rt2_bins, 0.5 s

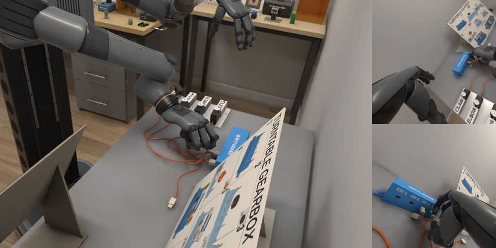R 645 109 38, 46 4 -88, 89 1 46, 4, tips 18 32 107, 25 61 109, 6 44 74, -13 40 66. L 492 355 244, 0 0 -100, -100 0 0, 96, tips 17 13 122, 29 -106 123, 6 -107 125, -18 -107 121. Base. Camera 1064 -431 564, -56 62 -55, 71 70 8

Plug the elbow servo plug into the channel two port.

0 133 128 120 128 128 129 243 128 128 128 128 128 128 128 128 128 128 128 128 128 128 128 128 128 128 0 128 128 128 128 128 128 128 128 128 128 128 128 128 128 128
